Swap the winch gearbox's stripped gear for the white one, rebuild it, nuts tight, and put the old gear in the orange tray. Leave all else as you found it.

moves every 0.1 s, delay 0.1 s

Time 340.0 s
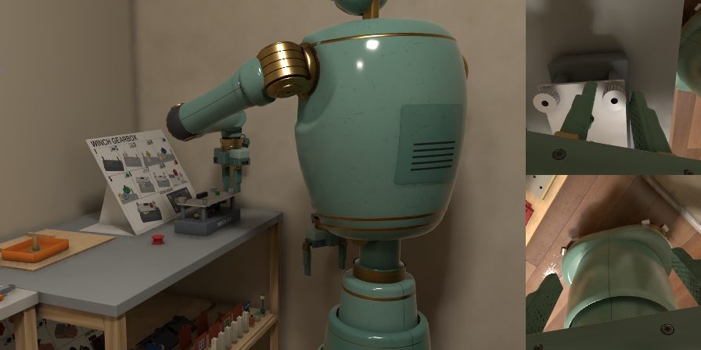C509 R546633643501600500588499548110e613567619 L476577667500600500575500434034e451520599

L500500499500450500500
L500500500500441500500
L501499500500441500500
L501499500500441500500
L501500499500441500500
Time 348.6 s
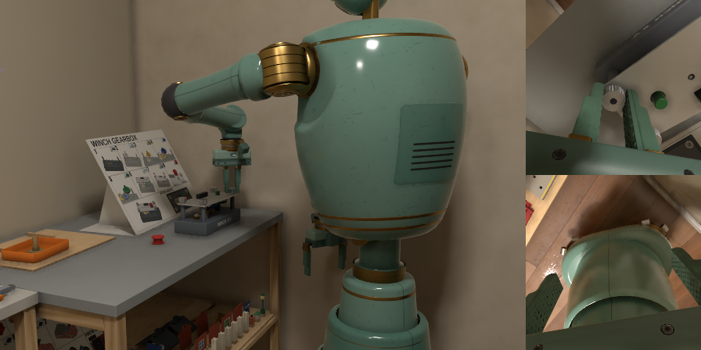C509 R546633643501600500588499548110e613567619 L476577667500600500401500486021e448507602

L500500500500559500500
L500500500500559500500
L500500500500559500500
L500500500500559501500
L500500500500560500500
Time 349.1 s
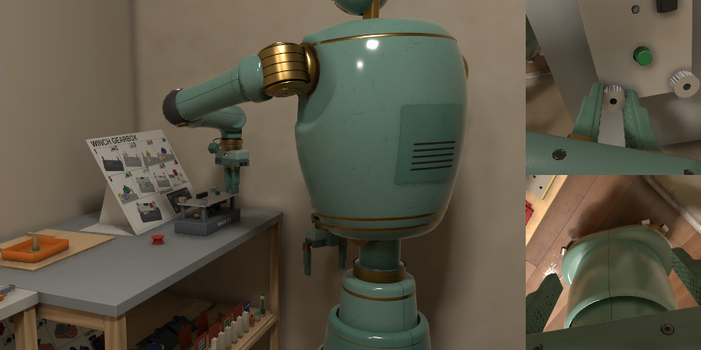C509 R546633643501600500588499548110e613567619 L477577667500600500453500589021e449512601

L500500500500560500500
L500500500501559500500
L500500500501559500500
L500500500501559500500
L500500500501560500500
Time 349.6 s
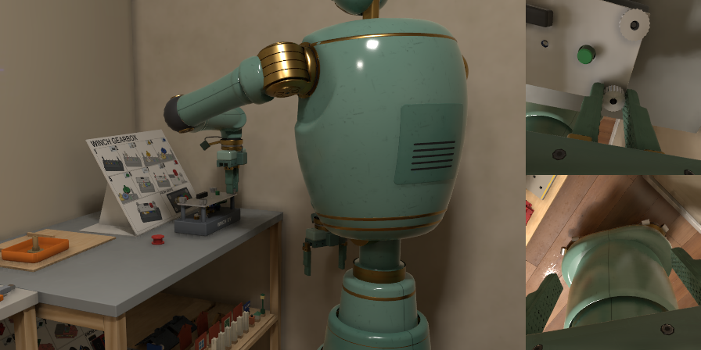C509 R546633643501600500588499548110e613567619 L477577667500600500550500586021e449515600

L500500500501560500500
L500500500501559500500
L500500500500559500500
L500500500500559500500
L500500500501559500500
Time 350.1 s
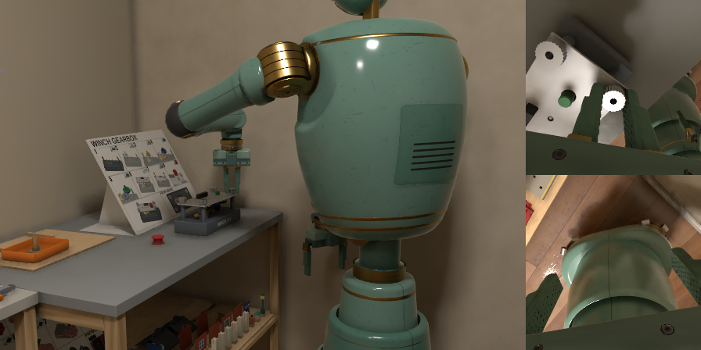C509 R546633643501600500588499548110e613567619 L477577667500600500600500492021e450518599

L500500500501556500513
L500500500500535500500
L500500500500512500500
hold
hold
